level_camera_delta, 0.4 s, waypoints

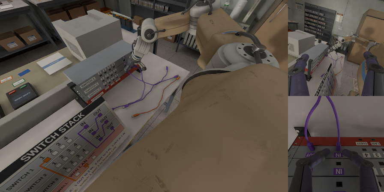R -96 470 539, -38 87 31, -67 -2 -74, 28, tips 0 -22 146, 0 22 146. L -346 88 -16, 48 7 88, 85 -30 -44, 126, tips 0 75 146, 0 -74 147. Base. Head -50 56. Camera 1413, 0 83 56, 100 0 0

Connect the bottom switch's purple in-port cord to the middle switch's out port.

R653518540501548499499t500500500i500500500 L501500500500500500500 B500500500
